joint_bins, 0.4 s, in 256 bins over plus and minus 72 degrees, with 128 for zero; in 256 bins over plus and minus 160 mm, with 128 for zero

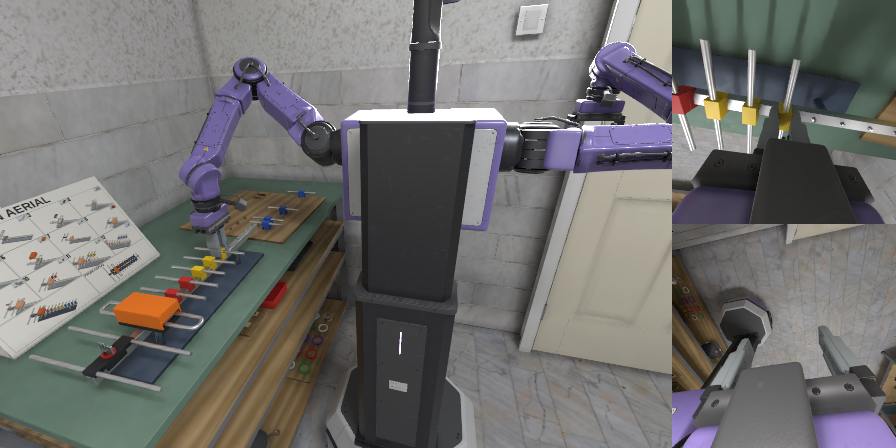R joints 80 104 126 123 -16 -144 79, 323 -444 1065, 0 0 -100, 0 -100 0, 94. L joints 149 47 -119 131 89 -61 -74, -121 495 879, 0 1 -100, 100 2 0, 17. Torso joints 706. Base. Camera -732 -41 1315, 85 28 -45, 28 -96 -5

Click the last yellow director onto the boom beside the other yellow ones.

128 128 128 128 128 128 128 255 127 126 126 128 126 126 130 0 128 128 128 128
